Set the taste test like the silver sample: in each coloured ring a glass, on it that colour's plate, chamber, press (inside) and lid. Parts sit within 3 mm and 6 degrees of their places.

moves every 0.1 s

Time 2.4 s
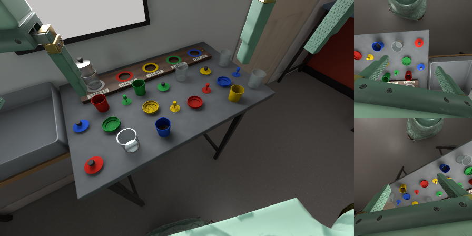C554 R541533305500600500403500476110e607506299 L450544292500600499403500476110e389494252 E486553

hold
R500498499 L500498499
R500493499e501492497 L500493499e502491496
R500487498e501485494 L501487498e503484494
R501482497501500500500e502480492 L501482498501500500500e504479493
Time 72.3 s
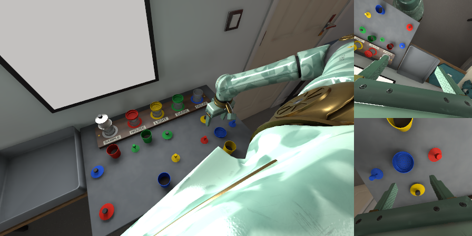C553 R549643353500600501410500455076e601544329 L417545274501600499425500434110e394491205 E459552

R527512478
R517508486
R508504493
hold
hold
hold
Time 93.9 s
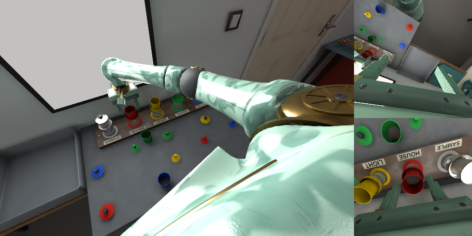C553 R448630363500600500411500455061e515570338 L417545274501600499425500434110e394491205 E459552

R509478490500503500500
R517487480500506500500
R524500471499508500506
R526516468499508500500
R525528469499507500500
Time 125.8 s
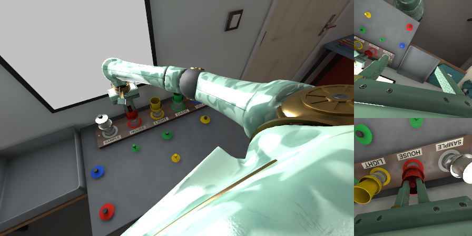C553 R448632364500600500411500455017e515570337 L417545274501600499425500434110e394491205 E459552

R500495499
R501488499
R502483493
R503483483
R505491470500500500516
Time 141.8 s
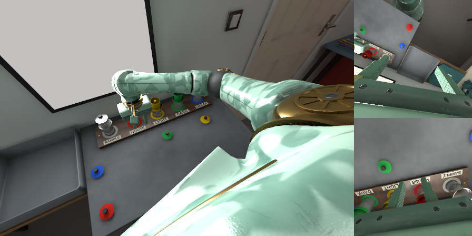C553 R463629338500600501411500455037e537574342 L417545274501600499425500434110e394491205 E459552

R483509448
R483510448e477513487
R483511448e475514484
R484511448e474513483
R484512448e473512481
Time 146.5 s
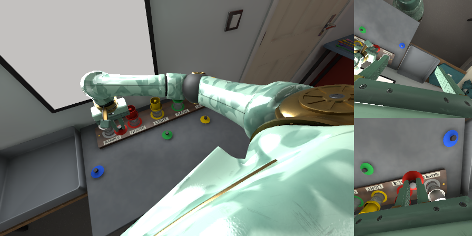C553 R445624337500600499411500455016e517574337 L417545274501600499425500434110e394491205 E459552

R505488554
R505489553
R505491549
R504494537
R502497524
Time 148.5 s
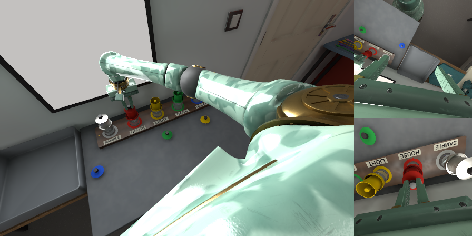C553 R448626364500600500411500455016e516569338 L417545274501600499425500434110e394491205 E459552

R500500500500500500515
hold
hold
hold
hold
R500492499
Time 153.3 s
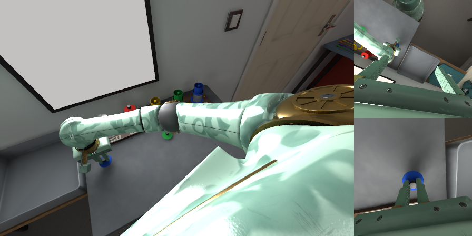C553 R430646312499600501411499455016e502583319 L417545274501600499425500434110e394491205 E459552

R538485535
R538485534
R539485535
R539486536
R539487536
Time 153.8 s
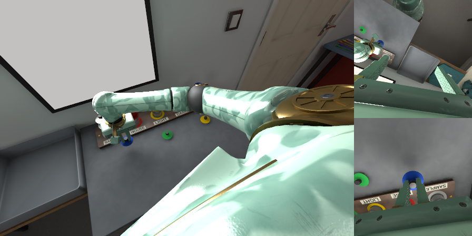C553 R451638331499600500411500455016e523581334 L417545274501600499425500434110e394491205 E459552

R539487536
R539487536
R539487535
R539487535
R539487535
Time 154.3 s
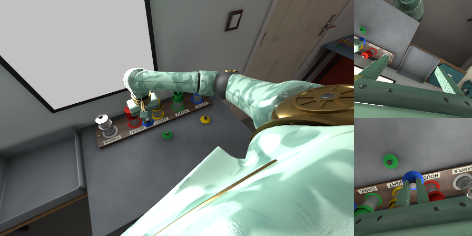C553 R472631350500600500411500455016e544575342 L417545274501600499425500434110e394491205 E459552

R538486536
R538487535
R539487535
R539487535
R539489535
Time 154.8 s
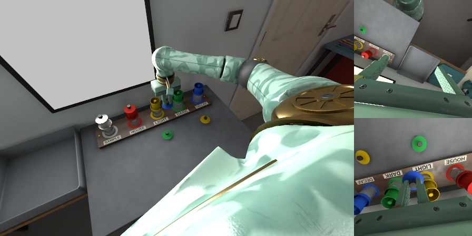C553 R493624370500600500411500455016e561567345 L417545274501600499425500434110e394491205 E459552

R539491536
R539494536
R539495536
R539496536
R539497536
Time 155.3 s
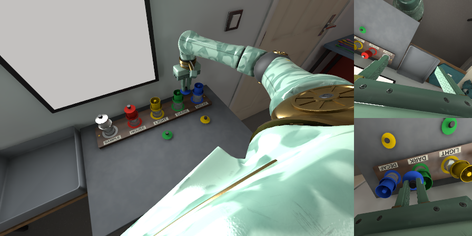C553 R515621390500600499411500455016e570562344 L417545274501600499425500434110e394491205 E459552

R538497535501501500500
R536497532
R526498524
R516499515
R507499506
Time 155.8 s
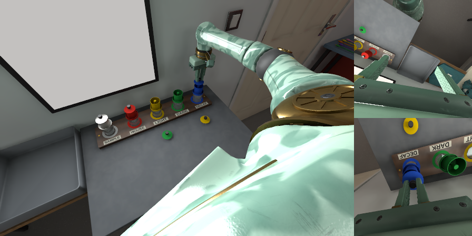C553 R531620404500600500410499456016e571560344 L417545274501600499425500434110e394491205 E459552

R502499501
hold
hold
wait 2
R499499500
hold
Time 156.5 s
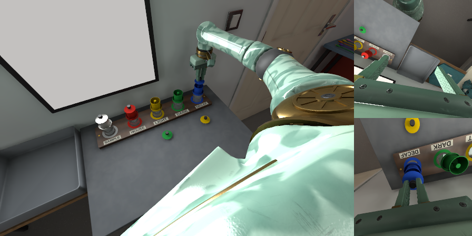C553 R531620405500600500410500456016e571560344 L417545274501600499425500434110e394491205 E459552

hold
hold
R500505499
R500511499
R500514499
R501513499
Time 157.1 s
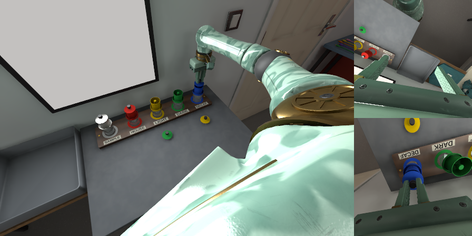C553 R531624405500600500410500456016e570562344 L417545274501600499425500434110e394491205 E459552

R500509500
R500505500
hold
hold
R500500499500500500515
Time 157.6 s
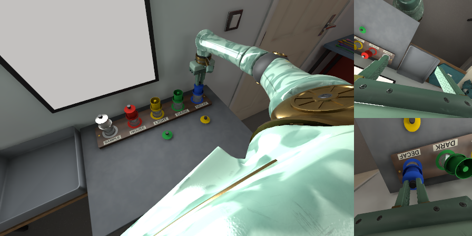C553 R531626405500600500410500456016e569563344 L417545274501600499425500434110e394491205 E459552

hold
hold
hold
R500498500
R500493500
R501486498
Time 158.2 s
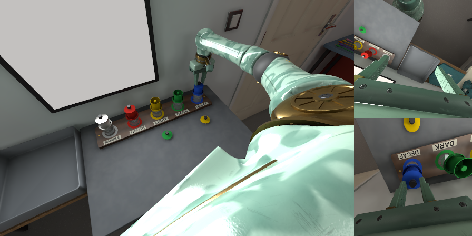C553 R531625405500600500410500456031e570562344 L417545274501600499425500434110e394491205 E459552

R503482491
R505483483
R507493472
R509506463500499500506
R510521462
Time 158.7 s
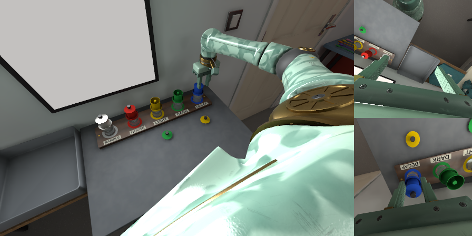C553 R535622391500600501411501455037e583558340 L417545274501600499425500434110e394491205 E459552

R509533466
R508539468
R508539468
R507537469
R507533473
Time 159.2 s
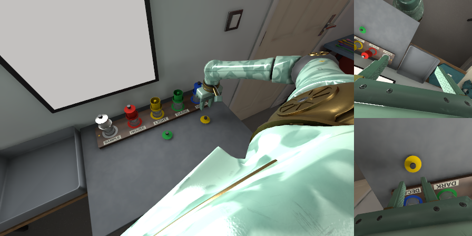C553 R539642374500600500411500455037e591558334 L417545274501600499425500434110e394491205 E459552

R505525480
R503516487
R501507493
hold
hold
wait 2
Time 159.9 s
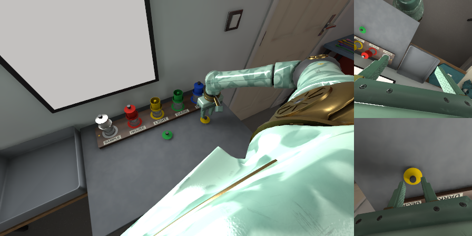C553 R540648369500600500411500455037e593559333 L417545274501600499425500434110e394491205 E459552

hold
R501499501
hold
R500500500
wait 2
R500505499
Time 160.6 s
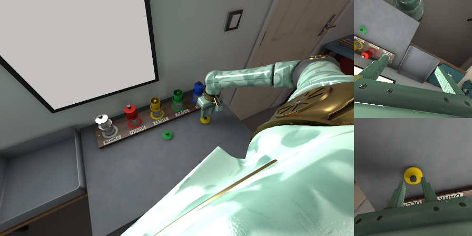C553 R540649369500600500411500455037e592559333 L417545274501600499425500434110e394491205 E459552

R500511499
R500513499
R500512499
R500509499
R500505500
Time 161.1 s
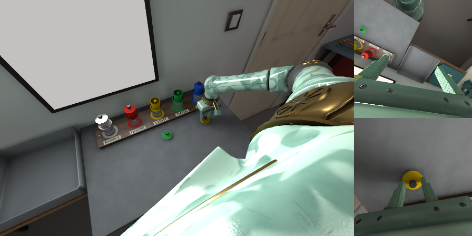C553 R540655369500600500411500455037e591563333 L417545274501600499425500434110e394491205 E459552

R500502500
hold
hold
R500499500500500500473
hold
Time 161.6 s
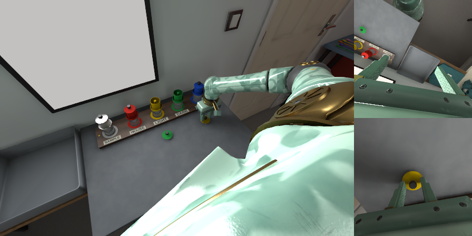C553 R540655369500600500411500455019e591563333 L417545274501600499425500434110e394491205 E459552

hold
hold
hold
R500500499500500500493
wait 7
R498493499
R494485500
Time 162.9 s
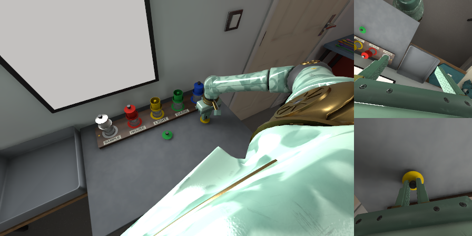C553 R539653369500600500411500455016e591563333 L417545274501600499425500434110e394491205 E459552

R482476502
R469471504
R460470505
R456471505
R455473505
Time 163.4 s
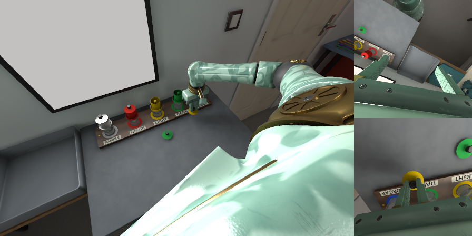C553 R520638372500600500411500455016e583564337 L417545274501600499425500434110e394491205 E459552

R454474505
R454474505
R454474505
R454475505
R453477505
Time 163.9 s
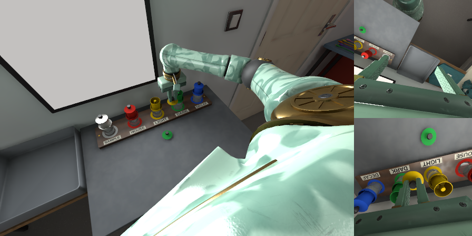C553 R495624375500600500411500455016e563567344 L417545274501600499425500434110e394491205 E459552

R453483505
R455489505
R465494503
R479496502
R490498501
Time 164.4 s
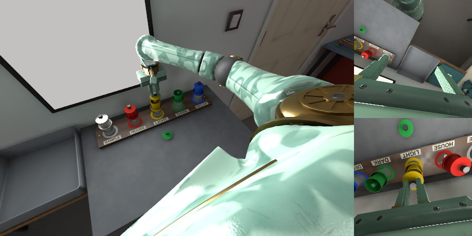C553 R476620377500600500411501455016e542566346 L417545274501600499425500434110e394491205 E459552

hold
hold
hold
R501505499
R501511499
R500514500
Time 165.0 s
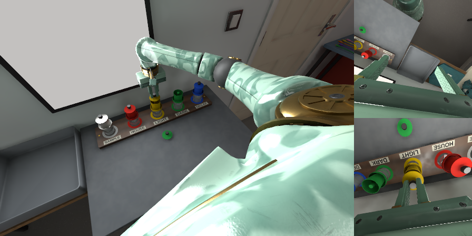C553 R476622377500600500411500455016e541568346 L417545274501600499425500434110e394491205 E459552

R500513500
R500509499
R500505499
hold
hold
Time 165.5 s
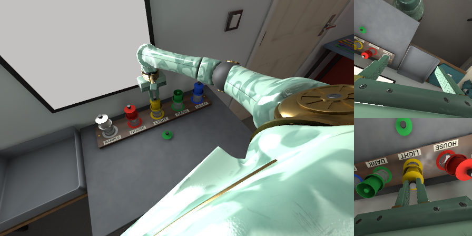C553 R476627377500600501411500455016e541570345 L417545274501600499425500434110e394491205 E459552

R500500500500500500515
hold
hold
hold
R501499499
R501493499
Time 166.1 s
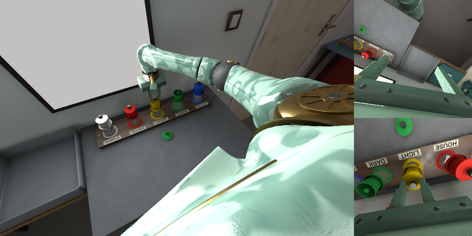C553 R476626377500600500411500455031e541570345 L417545274501600499425500434110e394491205 E459552

R501487498
R503482493
R507483485499500500500
R512492475
R516506468500500500506
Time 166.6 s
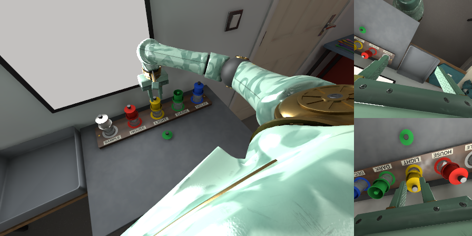C553 R480620369500600500411500455031e547567346 L417545274501600499425500434110e394491205 E459552

R516522468
R515533470
R514538471
R513538472e514520488
R512538474
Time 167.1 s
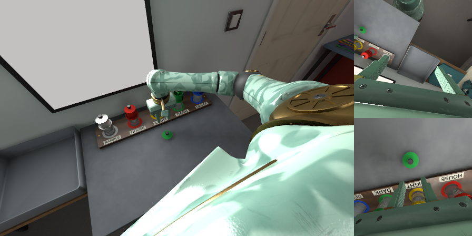C553 R487639353500600500411500455037e558575341 L417545274501600499425500434110e394491205 E459552

R511534476499500500500
R509524482
R506515489
R503507495
hold
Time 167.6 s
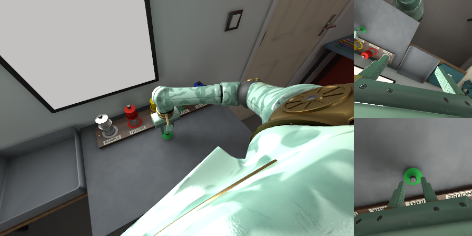C553 R491649346500600499411500455037e561580337 L417545274501600499425500434110e394491205 E459552

hold
R500505500
R500511500
R500513499
R499512499
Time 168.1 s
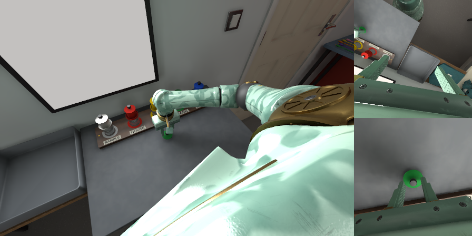C553 R490653346500600499411500455037e561582336 L417545274501600499425500434110e394491205 E459552

R499508500
R500504500
hold
hold
R500500500500500500473
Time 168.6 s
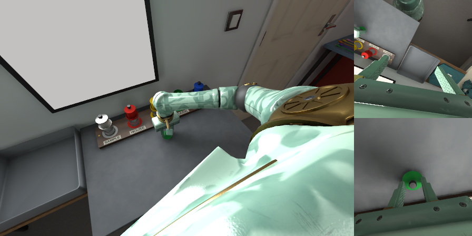C553 R490655346500600499411500455037e560583336 L417545274501600499425500434110e394491205 E459552

hold
hold
hold
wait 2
R501493501
R502484504
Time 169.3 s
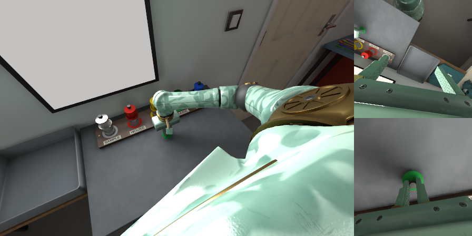C553 R490653346500600499411500455016e560583336 L417545274501600499425500434110e394491205 E459552

R505475515
R507468525
R510464532
R511464534
R511464535501500500500
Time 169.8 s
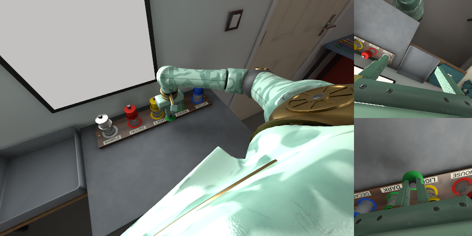C553 R495635362500600499411500455016e564573341 L417545274501600499425500434110e394491205 E459552

R511465535
R511467537
R511470539
R513479542
R513489542
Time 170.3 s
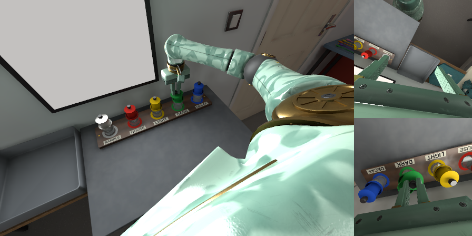C553 R502621383500600500411500455016e564565345 L417545274501600499425500434110e394491205 E459552

R510495532
R506497519
R503499508
R501499502
hold
R500500500
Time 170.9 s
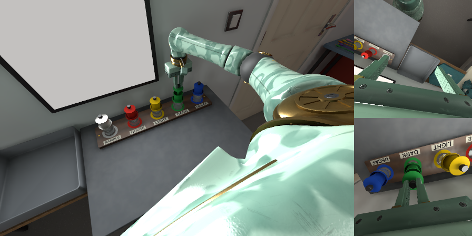C553 R504619391500600500411500455016e561564346 L417545274501600499425500434110e394491205 E459552

R500501500
R500506500
R500511499
R499513499
R499513500
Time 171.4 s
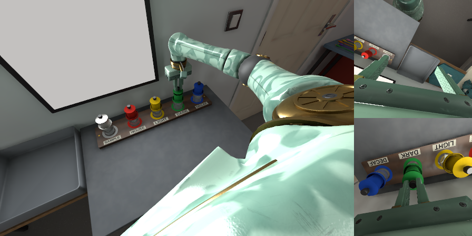C553 R504624391500600500411500455016e560565345 L417545274501600499425500434110e394491205 E459552

R500510500
R501506500
hold
hold
hold
R500500499500501500515
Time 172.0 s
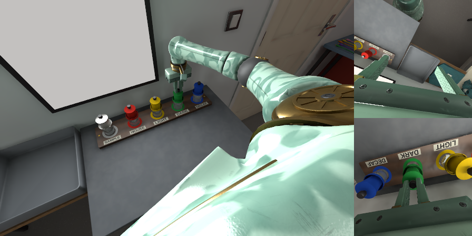C553 R504627391500600500411500455016e559567345 L417545274501600499425500434110e394491205 E459552

hold
hold
hold
R500498500
R501490499
R502480497
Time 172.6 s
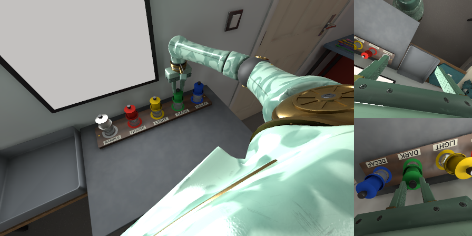C553 R504625391500600500410500456031e560566345 L417545274501600499425500434110e394491205 E459552

R506467488
R511457477
R515454471
R515457470499500500540
R512467476499500500540
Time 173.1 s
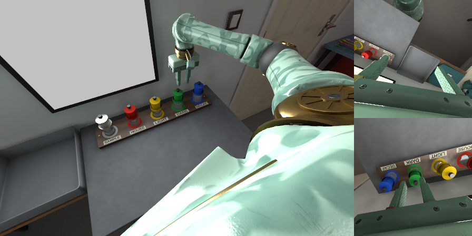C553 R509604380499600501410500456032e573555345 L417545274501600499425500434110e394491205 E459552

R508479485499500499540
R504490492499500499540
R501497497499499500538
hold
hold
